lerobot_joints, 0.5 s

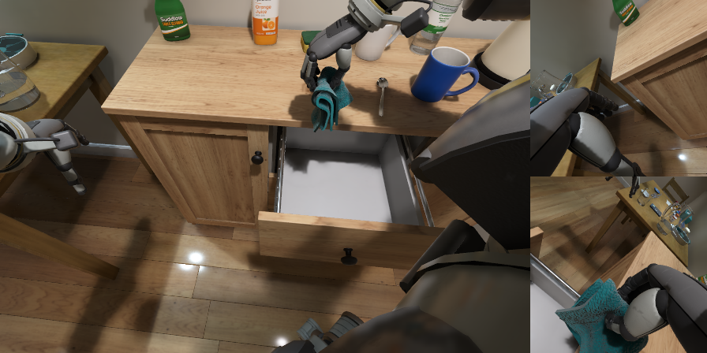R joints 100 100 -66 123 107 -60 -28, 530 -370 907, -8 -9 -99, 68 73 -12, 11, tips 14 30 103, 17 54 105, 4 53 104, -11 50 102, -24 51 92. L joints 86 29 -51 118 35 -92 44, 678 40 870, 4 -1 -100, -95 31 -4, 81, tips 13 10 103, 18 -89 104, 3 -89 105, -11 -90 102, -24 -88 86. Torso joints 113. Camera 306 -45 1185, 43 -35 -83, -63 -77 0
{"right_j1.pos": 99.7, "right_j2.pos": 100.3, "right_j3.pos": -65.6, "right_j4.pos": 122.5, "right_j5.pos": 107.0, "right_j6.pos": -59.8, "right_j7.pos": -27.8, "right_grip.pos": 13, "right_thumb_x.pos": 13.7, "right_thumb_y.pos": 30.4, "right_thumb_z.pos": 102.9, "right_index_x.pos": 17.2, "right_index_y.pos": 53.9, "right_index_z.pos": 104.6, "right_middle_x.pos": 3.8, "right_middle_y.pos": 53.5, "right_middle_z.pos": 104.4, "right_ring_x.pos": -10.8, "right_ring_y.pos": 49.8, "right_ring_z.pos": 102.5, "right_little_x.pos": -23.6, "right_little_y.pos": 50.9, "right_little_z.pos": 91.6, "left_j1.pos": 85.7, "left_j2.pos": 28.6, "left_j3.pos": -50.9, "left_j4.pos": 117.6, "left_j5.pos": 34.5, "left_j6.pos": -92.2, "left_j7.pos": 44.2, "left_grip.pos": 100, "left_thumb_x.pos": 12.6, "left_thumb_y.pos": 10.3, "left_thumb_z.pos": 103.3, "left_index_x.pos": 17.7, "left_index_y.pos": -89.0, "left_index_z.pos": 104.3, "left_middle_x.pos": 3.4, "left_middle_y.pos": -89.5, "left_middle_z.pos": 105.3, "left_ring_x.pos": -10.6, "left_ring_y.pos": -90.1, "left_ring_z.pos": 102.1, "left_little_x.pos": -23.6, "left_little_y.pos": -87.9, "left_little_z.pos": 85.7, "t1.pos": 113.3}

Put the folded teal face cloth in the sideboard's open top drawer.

{"right_j1.pos": 102.8, "right_j2.pos": 121.5, "right_j3.pos": -81.4, "right_j4.pos": 132.7, "right_j5.pos": 116.1, "right_j6.pos": -51.4, "right_j7.pos": -50.0, "right_grip.pos": 0, "right_thumb_x.pos": 13.5, "right_thumb_y.pos": 39.3, "right_thumb_z.pos": 99.8, "right_index_x.pos": 17.0, "right_index_y.pos": 47.2, "right_index_z.pos": 102.6, "right_middle_x.pos": 3.2, "right_middle_y.pos": 51.3, "right_middle_z.pos": 103.5, "right_ring_x.pos": -10.7, "right_ring_y.pos": 49.8, "right_ring_z.pos": 102.1, "right_little_x.pos": -23.6, "right_little_y.pos": 51.4, "right_little_z.pos": 91.7, "left_j1.pos": 85.8, "left_j2.pos": 28.5, "left_j3.pos": -50.8, "left_j4.pos": 117.7, "left_j5.pos": 34.5, "left_j6.pos": -92.3, "left_j7.pos": 44.2, "left_grip.pos": 100, "left_thumb_x.pos": 12.6, "left_thumb_y.pos": 10.3, "left_thumb_z.pos": 103.3, "left_index_x.pos": 17.7, "left_index_y.pos": -89.0, "left_index_z.pos": 104.3, "left_middle_x.pos": 3.4, "left_middle_y.pos": -89.5, "left_middle_z.pos": 105.3, "left_ring_x.pos": -10.6, "left_ring_y.pos": -90.1, "left_ring_z.pos": 102.1, "left_little_x.pos": -23.6, "left_little_y.pos": -87.9, "left_little_z.pos": 85.7, "t1.pos": 112.7}
